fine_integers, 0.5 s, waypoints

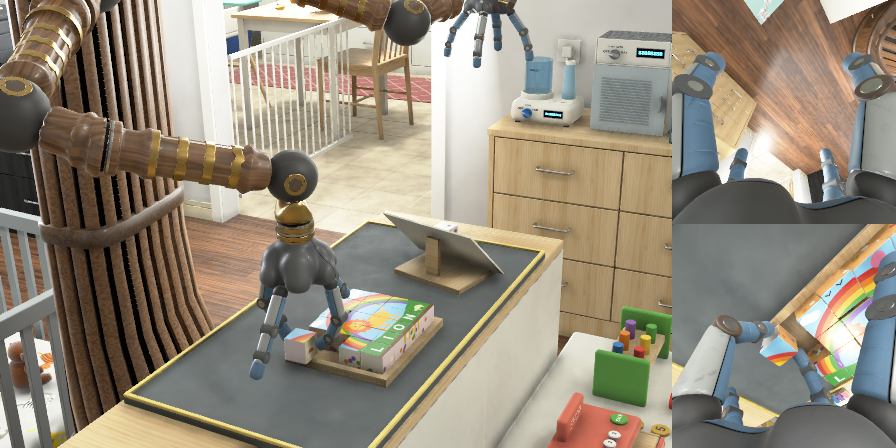R 576 -439 61, 0 4 -100, 99 -10 0, 45, tips 0 -32 179, 140 0 163, 0 32 179, -141 0 162. L 574 755 290, 0 0 -100, 0 -100 0, 195, tips 0 110 179, 110 0 179, 0 -110 179, -110 0 179. Base. Camera 1180 -1656 801, -38 85 -37, 92 39 -4
57588,-43947,6094,-23137,-20837,-398,4503,0,-3240,17873,14032,4,16258,47,3223,17875,-14053,8,16249,57444,75475,28979,-31402,6,33,19540,0,10971,17885,10982,1,17879,0,-10981,17880,-10982,0,17879,0,0,0

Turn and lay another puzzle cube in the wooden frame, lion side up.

57528,-45105,6895,-23326,-20993,-59,3671,0,-3033,17874,14607,4,15790,46,3039,17877,-14553,8,15749,57457,75489,28960,-31409,7,47,19540,0,10971,17885,10982,1,17879,0,-10981,17880,-10984,0,17878,3,12,-2
